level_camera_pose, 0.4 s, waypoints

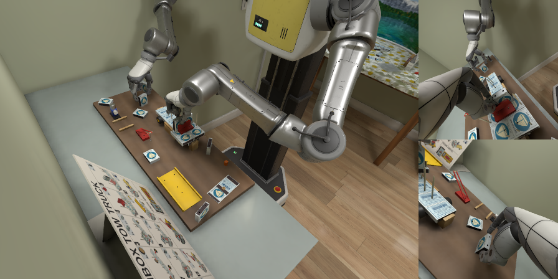R -240 618 867, -1 100 -3, -62 -3 -79, 29, tips 14 20 134, 16 82 135, 7 47 80, -11 43 71. L -64 564 665, -4 100 4, 64 6 -76, 1, tips 16 -38 134, 17 -61 136, 7 -49 68, -11 -46 60. Base. Camera 1535, 5 70 71, 100 -7 0
R440655467499600497438497421029t500500500i500500500m500500500r500500500 L484641416496600504564506424001t500500500i500500500m500500500r500500500 B500500500

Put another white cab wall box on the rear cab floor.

R440655467499600498438498421018t502508500i500493500 L484641416496600504564506424003t500502500i500499500m500500501
